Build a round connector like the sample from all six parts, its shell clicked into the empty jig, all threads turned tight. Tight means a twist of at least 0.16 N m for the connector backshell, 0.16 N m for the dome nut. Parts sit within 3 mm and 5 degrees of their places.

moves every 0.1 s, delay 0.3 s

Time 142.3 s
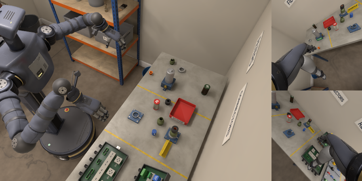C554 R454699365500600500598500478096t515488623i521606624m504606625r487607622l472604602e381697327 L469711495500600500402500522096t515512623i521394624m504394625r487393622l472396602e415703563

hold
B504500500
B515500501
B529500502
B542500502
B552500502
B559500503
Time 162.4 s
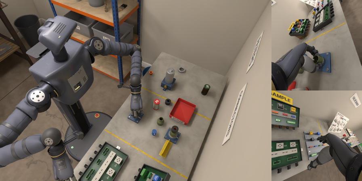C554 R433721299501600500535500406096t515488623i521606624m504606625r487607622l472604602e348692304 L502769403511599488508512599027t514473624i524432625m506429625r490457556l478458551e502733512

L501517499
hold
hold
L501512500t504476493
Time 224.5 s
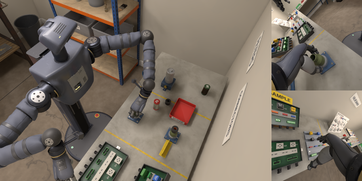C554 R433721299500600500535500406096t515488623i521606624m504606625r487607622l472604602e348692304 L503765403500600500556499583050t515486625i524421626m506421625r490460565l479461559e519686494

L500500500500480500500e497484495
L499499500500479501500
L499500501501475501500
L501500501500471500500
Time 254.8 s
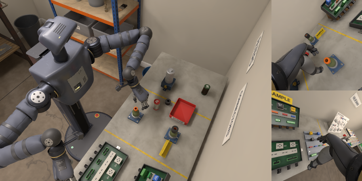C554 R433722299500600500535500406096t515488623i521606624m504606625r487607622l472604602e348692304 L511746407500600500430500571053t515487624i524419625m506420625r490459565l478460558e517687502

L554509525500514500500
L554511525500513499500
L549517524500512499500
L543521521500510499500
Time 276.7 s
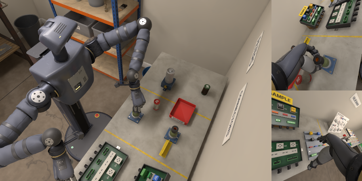C554 R434721299500600500535500406096t515488623i521606624m504606625r487607622l472604602e348692304 L503753403500600500474500596031t515477624i524431625m507431626r490459558l479459552e515666494

L501500500500515500500
L500500500500514500500m499513495r500499499
L500500501500515500500e512538521
L500500501500515500500e510538518
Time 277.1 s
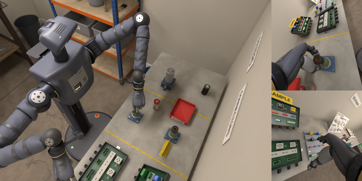C554 R433722299500600500535500406096t515488623i521606624m504606625r487607622l472604602e348692304 L503753403500600500505500600031t515477624i524431625m507431626r490458556l478458551e511654488

L500500500500514500500
L500500500500514500500e506529509
L500500501500515500500e505528506
L500500501500524500500e507536499
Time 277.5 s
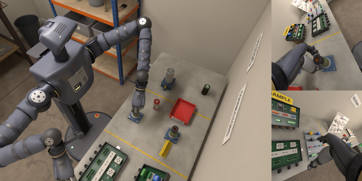C554 R434721299500600500535500406096t515488623i521606624m504606625r487607622l472604602e348692304 L503753403500600500525500597031t516477624i524431625m506432625r490457556l478458551e515668495

L500500501500537500500
L500501501500547500500
L500501501500554500500e508515461
Re500501500 L500500500500558500500
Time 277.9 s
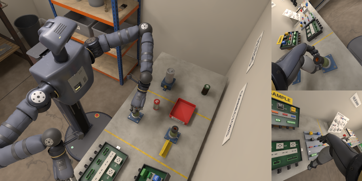C554 R433721299500600500535500406096t515488623i521606624m504606625r487607622l472604602e348692304 L503753403500600500549500587031t516477624i524431625m506432625r490457556l478458551e518681497

L500500500500559500500
L500500501500559500500
L500500501501559499500e497499449
Re500501500 L500500500501550499500t500487497i499506499m500508498e495491457
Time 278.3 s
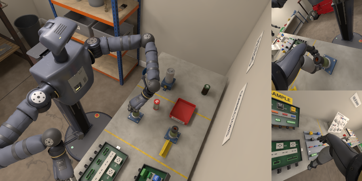C554 R433722299500600500535500406096t515488623i521606624m504606625r487607622l472604602e348693304 L503753403500600500596500529031t516477624i524431625m506431625r490457556l478458551e521688483

L500500500501528499500t500498500i500501500m500501500
Lt500501500i500499500m500499500
L501500501500497500500t500502500i500498500m500497500
L501500501500485500500t500503500i500497500m500496500
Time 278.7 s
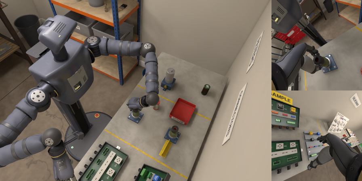C554 R434721299501600500535500406096t515488623i521606624m504606625r487607622l472604602e348691304 L503753403500600500587500450031t516477624i524431625m506431625r490457556l478458551e520688463

L500500501500466500500t500504500i500495500m500494500r500501502l500501501e504501525
L500500501500451500500t499503500r500503503
L500500501500445500500r500502506l500501504e502497548
L500500501499444500500r500501504l500501503
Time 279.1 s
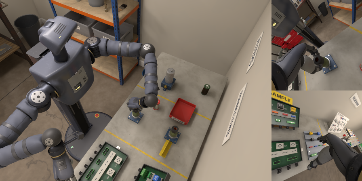C554 R433721299500600500535500406096t515488623i521606624m504606625r487607622l472604602e348692304 L503753403500600500587500451036t516480624i524428625m506428626r490457556l478458551e520688463

L500500500499444500500r500500503l501501506e496492550
L500500500500445500500r500499504
L500499500500447500500l501501504e491481540
L499499500499451500500r500499503l500500502e490473528
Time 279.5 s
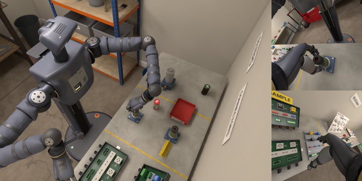C554 R433722299500600500535500406096t515488623i521606624m504606625r487607622l472604602e348693304 L503753403501600500597499524044t515483624i524424625m506424626r490460561l478460554e521687481

L499499500499461500500r500500502
L499499500499472500500l500500501e493472505
L500500500500477500500r500501501
L500500500500477500500
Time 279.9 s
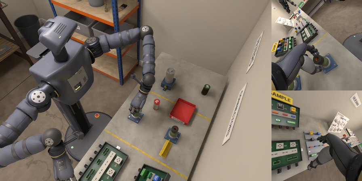C554 R433721299500600500535500406096t515488623i521606624m504606625r487607622l472604602e348692304 L503753403501600501552499585044t515483624i524424625m506424626r490459564l479461559e518680496

L499500500500477500500e494478494
L499499500500477500500e499498502
L500500500500476500500e504519509
L501500500500475500500e506529510
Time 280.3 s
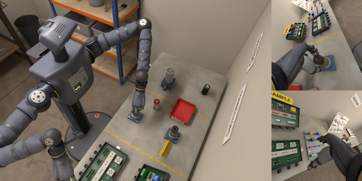C554 R434721299500600500535500406096t515488623i521606624m504606625r487607622l472604602e348692304 L503753403500600501516499599044t515483624i524424625m506424626r490460566l478461560e515667496

L502500500500475500500e506531507
L501500500500469500500e507530499
L500500500500458500500
L500500499500450500500
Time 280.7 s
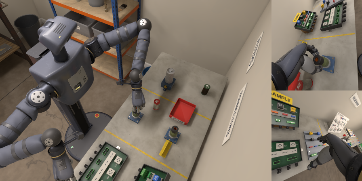C554 R433721299500600500535500406096t515488623i521606624m504606625r487607622l472604602e348692304 L503753403500600501482499598044t515483624i524424625m506424626r490460566l478461560e516672498

L500499498500447499500e510506449
L499500499500445499500
L499501500500444500500e502506439
L499501500501444500500e499503443
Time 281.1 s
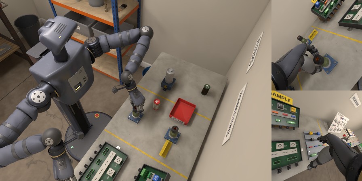C554 R433721299500600500535500406096t515488623i521606624m504606625r487607622l472604602e348692304 L503753403499600500431499573044t515483624i524424625m506424626r490460566l478461560e519682492

L499500500502445500500e493487445
L499500500502452500500e489474454
L499499500501466500500e489475469
L499500500501480500500t500495500i499505500m501506499e493485483
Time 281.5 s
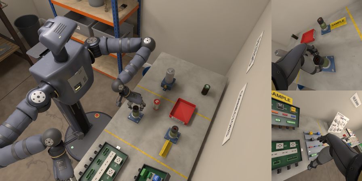C554 R433721299500600500535500406096t515488623i521606624m504606625r487607622l472604602e348692304 L503753403500600499400500500044t515483624i524424625m506424626r490460566l478461560e521684468

L500500501500491500500
L501500501500497500500
Lt500496500i500505500m500505500
Lt500501500m500499500
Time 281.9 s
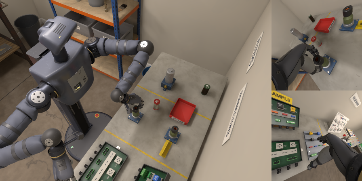C554 R433722299500600500535500406096t515488623i521606624m504606625r487607622l472604602e348692304 L503753403500600500414500450042t515482624i524425625m506425626r490460566l478461560e517676454

Li500502500
Lt500492499i500502500m500503499r500500499l500500499
L500500500500510500500t501484497i499506498m499508498r500500497l501500497
L500500500500533500500t501487497m499507498e502489517
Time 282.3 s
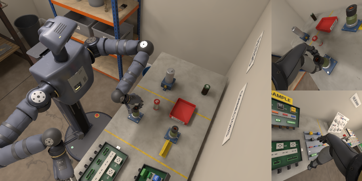C554 R433721299500600500535500406096t515488623i521606624m504606625r487607622l472604602e348692304 L503753403500600500415500447034t515479625i524430626m507429625r490460566l478461560e517676454

L500500501500551500500t501487497i499507498m500507498r500500497
L500500501500557500500t501486497r500500497l501500498e504488543
L501500501500558500500t501484496i499508498m500508498l501500498
L500500500500558500500t500482495i499509498m500509497r500500497l500500498e501495559
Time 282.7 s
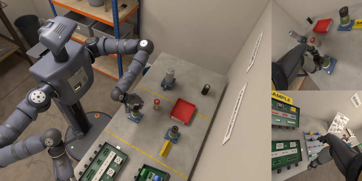C554 R433721299500600500535500406096t515488623i521606624m504606625r487607622l472604602e348692304 L503753403500600500406500466032t515477624i523430625m506430625r490460564l479461557e517674457

L500500500500558500500t500480495i499510498r500500497l500500498
L500500501500557500500m500509497l500500498e492494552
L501500501499551500500r500499497l500499498
L501500500499537501500l500499498
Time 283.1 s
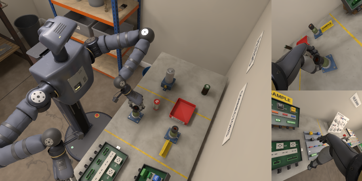C554 R433721299500600500535500406096t515488623i521606624m504606625r487607622l472604602e348692304 L503753403500600500413500549032t516477624i523430625m506430625r490460561l479461555e518670478

L500500500500526501500
L500500500500522501500e493479495
L500500500500522501500r500499499l500499499
L500500501500521500500e489468479
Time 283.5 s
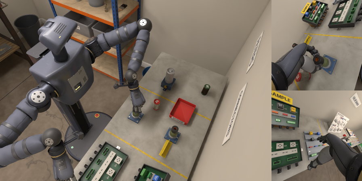C554 R433721299500600500535500406096t515488623i521606624m504606625r487607622l472604602e348692304 L503753403500600500467500594031t516477624i524430625m506430625r490460557l479460552e515667494

L501500500500518499500e494482486
L501500500500516499500r499498499l500499500e503508503
L501500500500515500500
L501500500500514501500
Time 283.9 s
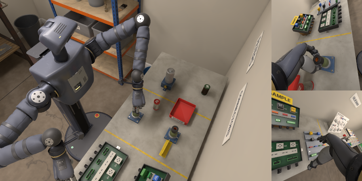C554 R434721299500600500535500406096t515488623i521606624m504606625r487607622l472604602e348692304 L503753403500600500498500600031t515477624i524430625m506430625r490459556l478459551e512656489

L501500500500514500500e510537518
L500500500500515500500
L500500500500515500500e506530510
L500500500500515500500e505527506
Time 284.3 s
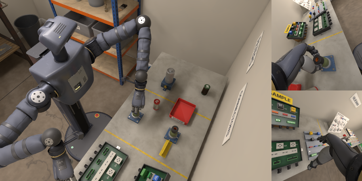C554 R433721299500600500535500406096t515488623i521606624m504606625r487607622l472604602e348692304 L503753403500600500520500598031t516477624i524431625m506430625r490457556l478458551e514664493

L500500500500524500500e507535500
L501500501500537500500
L501500501500547500500
L500500500500554500500e508515461
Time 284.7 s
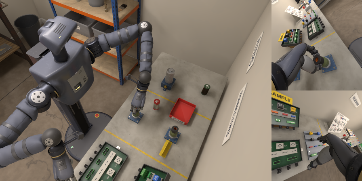C554 R433721299500600500535500406096t515488623i521606624m504606625r487607622l472604602e348692304 L503753403500600500540500592031t516477624i524431625m506430625r490457556l478458551e517677498

L500500500500558500500
L500500500500559500500e504506447
L500500500500558500500
L499500500500558499500e497494449
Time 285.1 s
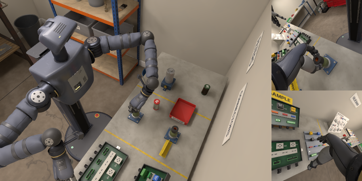C554 R433721299500600500535500406096t515488623i521606624m504606625r487607622l472604602e348692304 L503753403500600500587500549031t515476624i524430625m506430625r490457556l478458551e521688488

Re501503500 L499500500500550499500t499488497i499506498m500506498
L500500500501530499500t500498500i500501500m500501500e496494475
L500500500501510499500t500501500i500498500m500498500
L500500501500497499500t500502500i500497500m500497500
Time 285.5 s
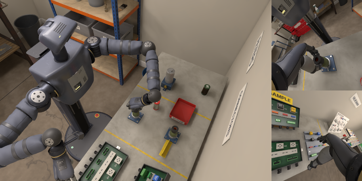C554 R434721299500600500535500406096t515488623i521606624m504606625r487607622l472604602e348691304 L503753403499600499594500466031t516477624i524430625m506430625r490457556l478458551e521689467

L500500501500485499500t499503500i500496500m500496500
L500500500500466499500t499503500i500496500m500496500e503498525
L500501500500451500500t500503500
L501500501500445500500i500498500r500502502l500501502e502497548
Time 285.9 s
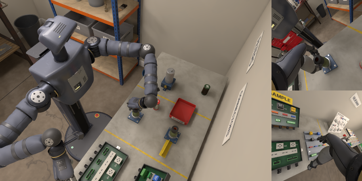C554 R433721299500600500535500406096t515488623i521606624m504606625r487607622l472604602e348692304 L503753403500600500584500445036t516479624i524428625m506428625r490457556l478458551e520688461

L501499502500444500500t500501500r500501504l500501503
L500499501500444500500r501503505l501502505e496491550
L500500500500445500500r500501506l501501503
L500499500499447500500l501502504e491482540
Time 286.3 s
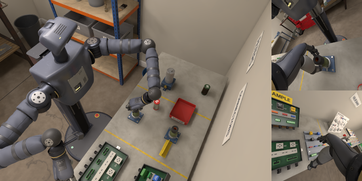C554 R433721299500600500535500406096t515488623i521606624m504606625r487607622l472604602e348693304 L503754403500600500600500504043t515482624i524424625m506424625r490457556l478458551e521688476

L500499500499451500500r500500504e490472528
L500499500499462499500l501501503
L499500500500472500500r500500502l500500502
L499500500500477500500e494474498
